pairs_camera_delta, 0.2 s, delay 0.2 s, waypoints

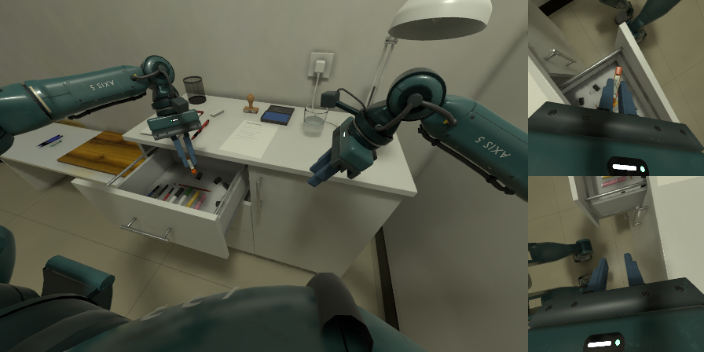R 111 -3 416, -47 53 71, 28 -67 69, 30. L -196 -39 507, 21 91 37, -87 35 -35, 10. Camera 600, 0 -72 -70

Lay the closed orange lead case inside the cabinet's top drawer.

R: position x=+0 y=+0 z=+0 rotation rx=+0.1 ry=-0.2 rz=+0.2 | L: position x=-5 y=+74 z=+51 rotation rx=-0.2 ry=-0.4 rz=-0.7 grip=-10
